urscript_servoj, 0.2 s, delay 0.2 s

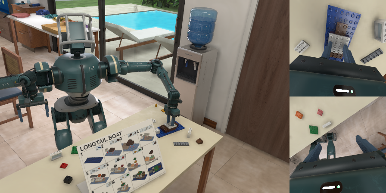R joints 104 74 -80 126 107 -106 54, 331 -301 269, 0 1 -100, 0 -100 -1, 110. L joints 57 88 -74 96 87 -73 105, 365 514 51, 0 1 -100, 99 10 0, 35. Torso joints 323. Base. Camera 1513 -333 967, -78 43 -46, 46 89 6
servoj([1.8114, 1.2981, -1.3952, 2.1967, 1.8720, -1.8515, 0.9471]) # right
rq_move(0) # right
servoj([0.9972, 1.5305, -1.2950, 1.6803, 1.5101, -1.2808, 1.8308]) # left
rq_move(173) # left
set_torso([0.323])
set_base([0.000, 0.000, 0.0000])

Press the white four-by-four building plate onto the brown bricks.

servoj([1.8125, 1.2840, -1.3961, 2.1898, 1.8728, -1.8549, 0.9545]) # right
servoj([0.9661, 1.5031, -1.3176, 1.6429, 1.5040, -1.2343, 1.8208]) # left
rq_move(172) # left
set_torso([0.322])
set_base([0.000, 0.000, -0.0002])
